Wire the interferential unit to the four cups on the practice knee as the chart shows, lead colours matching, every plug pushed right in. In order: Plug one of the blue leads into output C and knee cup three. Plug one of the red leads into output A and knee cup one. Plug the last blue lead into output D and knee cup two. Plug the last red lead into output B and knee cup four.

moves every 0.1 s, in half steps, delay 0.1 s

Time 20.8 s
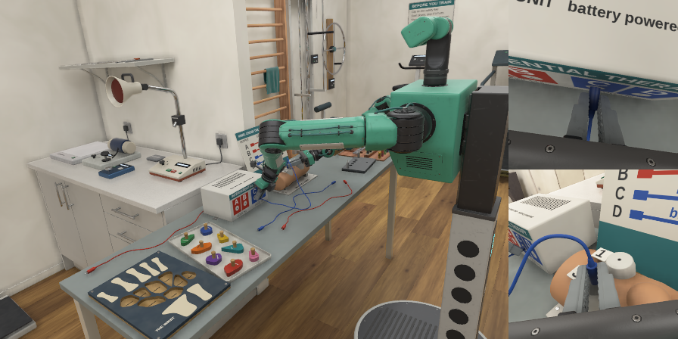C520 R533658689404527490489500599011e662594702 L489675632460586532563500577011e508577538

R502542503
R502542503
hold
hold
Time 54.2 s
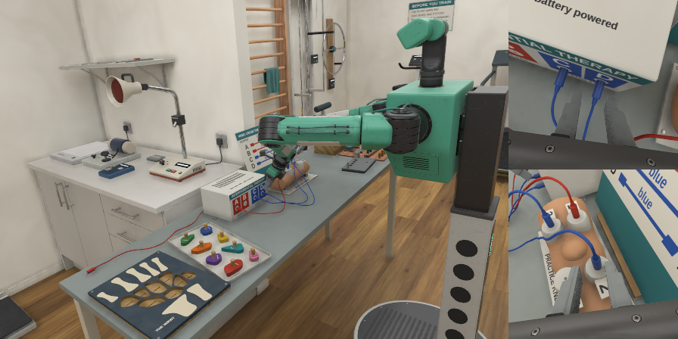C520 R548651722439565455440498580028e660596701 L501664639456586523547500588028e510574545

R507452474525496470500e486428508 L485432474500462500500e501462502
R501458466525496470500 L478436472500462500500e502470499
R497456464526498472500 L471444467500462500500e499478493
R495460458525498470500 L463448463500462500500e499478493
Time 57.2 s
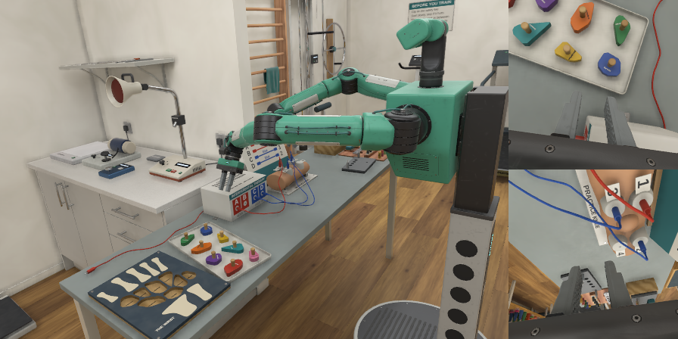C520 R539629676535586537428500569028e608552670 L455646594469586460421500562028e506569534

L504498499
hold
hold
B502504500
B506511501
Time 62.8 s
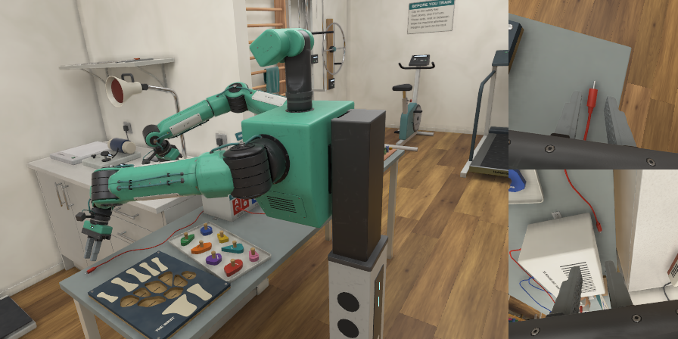C520 R411629613532586539423500564028e481552612 L334675528472586458417500556028e392587478

hold
L501518497
L498540497502502499500
L498548497
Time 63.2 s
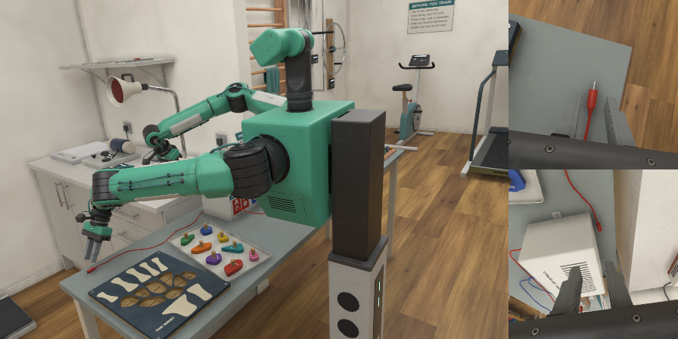C520 R411629613532586539423500564028e480552612 L333678527472587458417500556028e392588478

L499540498
L504530499
L504516499
L502504499
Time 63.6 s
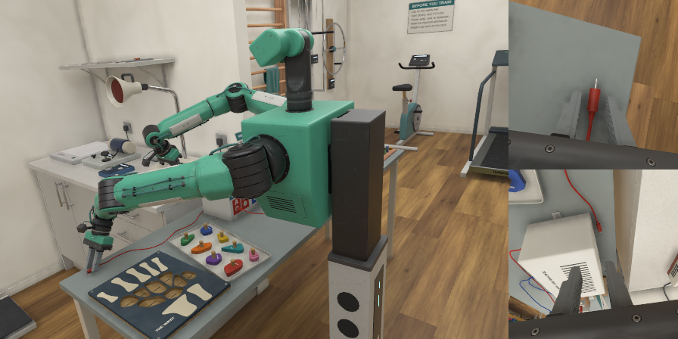C520 R411629613532586539423500564028e480552612 L333686527472587459417501556028e394594481

hold
hold
hold
L502500499501500502472
hold
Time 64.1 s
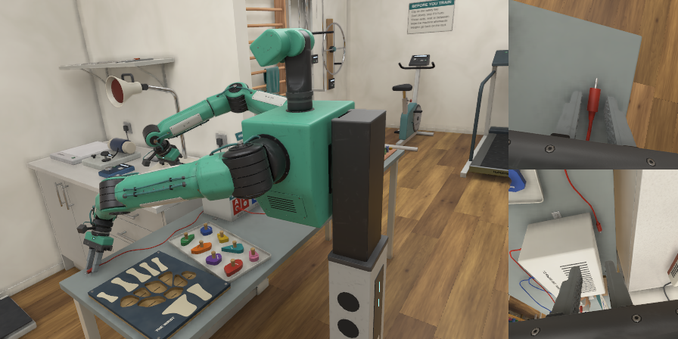C520 R411629613532586539423500564028e480552612 L333686527472587459417500556028e395595481

L502500499
hold
hold
L502500499500500500500
hold
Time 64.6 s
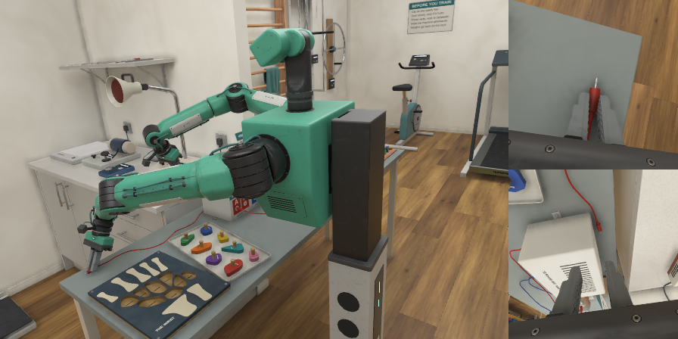C520 R411629613532586539423500564028e480553612 L333686527472587459417500556011e394595481

hold
R503508501 L499484498
R501522502 L494468494
R501536502 L479450483e491474494
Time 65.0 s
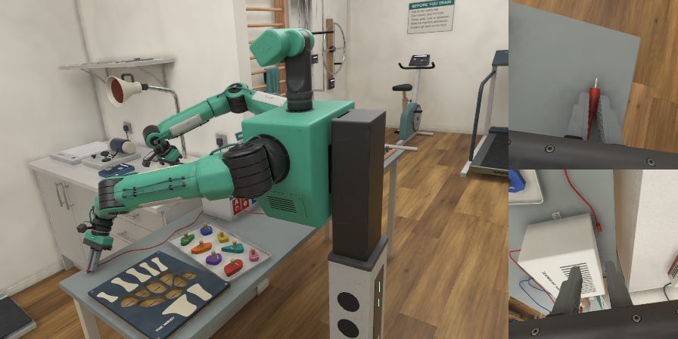C520 R411630613532586539423500564028e480553612 L332685527472587459417500556011e394595481

R503544501 L465442473e491472494
R503550501 L460436472e493472493
R501550502 L465434473
R501552502500502500500 L475426481
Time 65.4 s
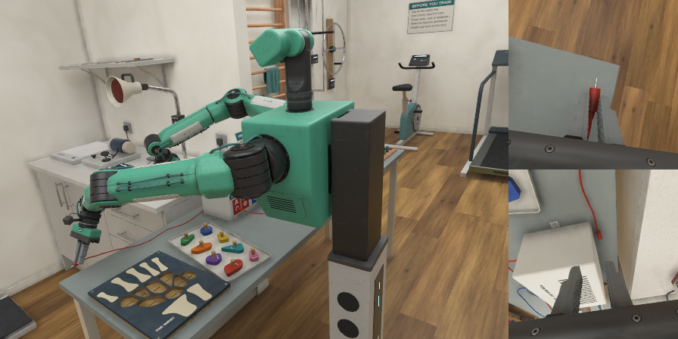C520 R411640613532586539423500564028e479558612 L325673522472587459417500556011e392587477

R501550504 L481420486
R502550503 L490418492
R502550503 L496418493
R501550502498500501500 L498416497e497458499
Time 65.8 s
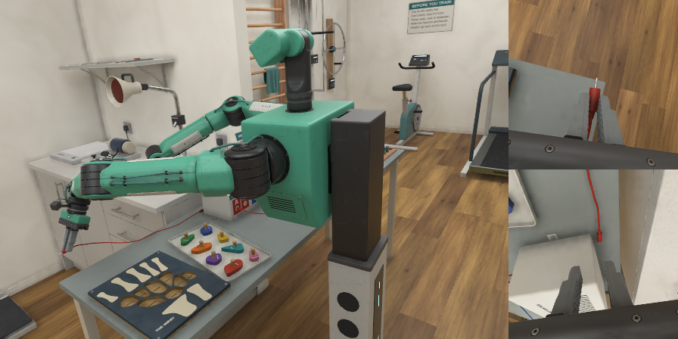C520 R410651614533586539424500565028e477565611 L321657519472587459417500556011e390579472

R501550502 L501418497
R502550503 L502416499
R502552503501502502500 L502418499
R501550502 L500416500
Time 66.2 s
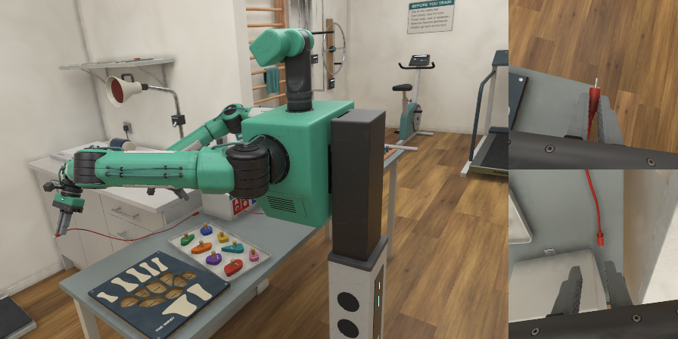C520 R410663614533586538424500565028e476573609 L320640519472587460417500556011e389570468

R503550501 L502420499e504462509
R503544501498500501500 L502428499e505466511
R503534501 L503438501498500501500
R503526501 L503454501
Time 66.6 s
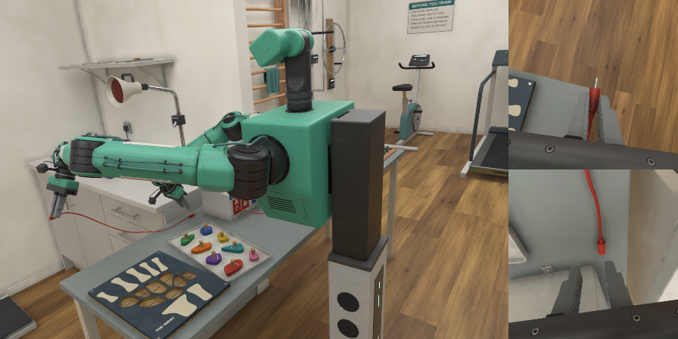C520 R410673615533587538425500566028e474581607 L320624519472587459417500556011e390561467

R503516501 L502468499
R503508501 L503482498
hold
hold
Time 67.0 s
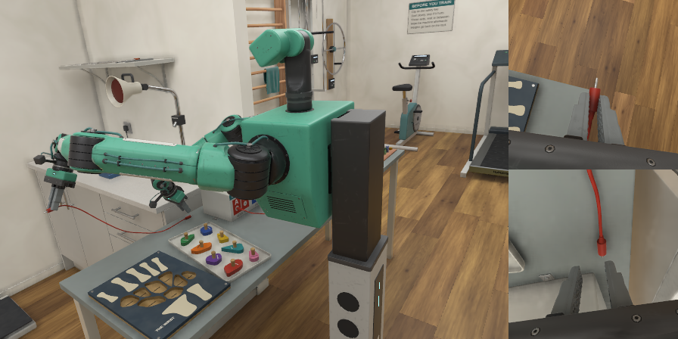C520 R410676615533587538424500566028e474584606 L319619519472587459417500556011e390558467

hold
hold
hold
L504498502
hold
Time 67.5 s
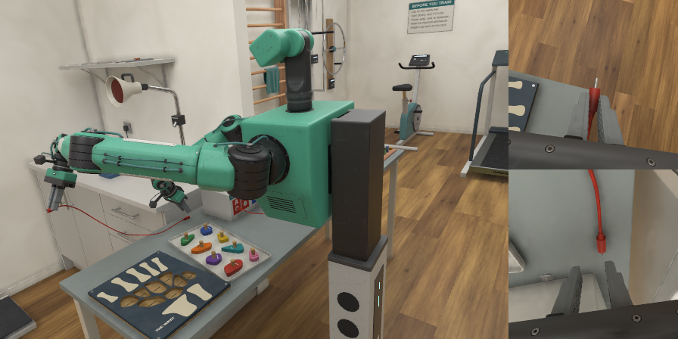C520 R410676615533587538424500566028e474584606 L319619519472587459417500556011e390558466

hold
L504498499
hold
R503500501500498500500
R499508506500490500500
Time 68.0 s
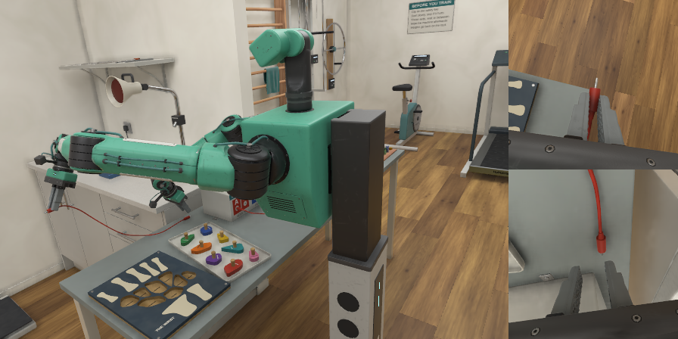C520 R410676615533587538424500565028e474584606 L320619519472587459417500556011e390558467

R496518512500480500500
R496528515500476500500
R494536516500476500500
R497538509500482500500
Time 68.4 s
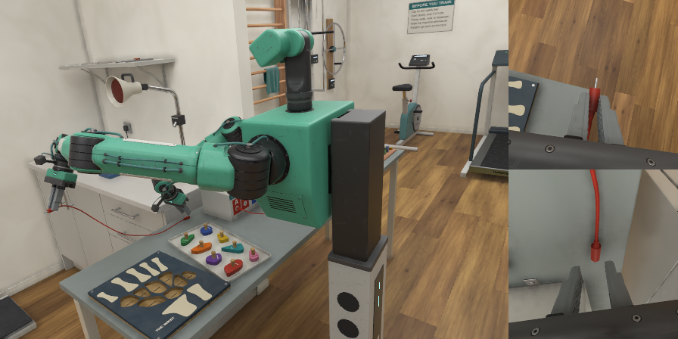C520 R408681617527587542416500554028e474585606 L320619519472587459417500556011e390558467

R499532506500490500500e502542489
R501522502501496502500
R506514501
R504506499
